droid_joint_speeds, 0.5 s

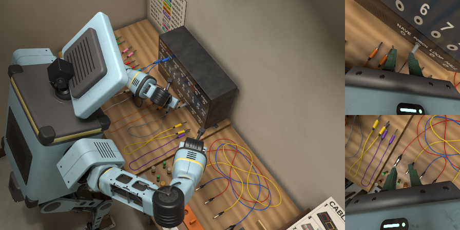R joints -23 119 31 118 101 -43 -1, 474 -306 175, 26 27 -93, 70 -71 -1, 30. L joints 87 5 -78 81 27 -98 92, 584 14 95, 53 24 -81, 41 -91 0, 30. Torso joints 436. Base. Camera -11 -792 1519, 32 43 -84, 84 -53 5

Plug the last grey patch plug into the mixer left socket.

[0.00, 0.00, 0.00, 0.00, 0.00, 0.00, 0.00, 0.73, -0.16, -0.11, 0.03, -0.34, -0.15, -0.06, 0.34, 0.73, 0.000, 0.000, 0.000, 0.000]
